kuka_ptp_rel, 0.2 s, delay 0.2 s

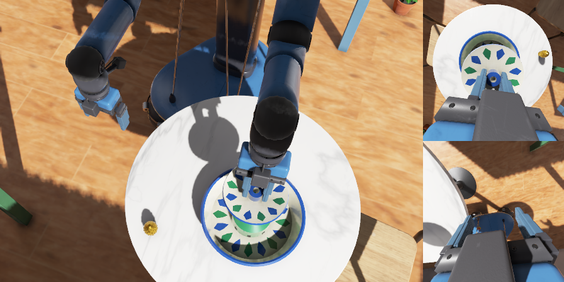R joints -12 21 85 0 -107 12, 551 -118 84, 0 0 -100, 0 -100 0, 94. L joints 10 31 90 0 -108 0, 634 310 202, 23 3 -97, 17 -99 1, 31. Torso joints 633. Camera 971 343 1067, -42 -17 -89, -39 92 1

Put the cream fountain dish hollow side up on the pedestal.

R: PTP_REL {A1 -0.09, A2 0.01, A3 0.02, A4 -0.05, A5 -0.03, A6 0.08}
L: PTP_REL {A1 0.16, A2 -0.02, A3 -0.12, A4 0.09, A5 0.14, A6 -0.12}
L: GRIP(0.2)
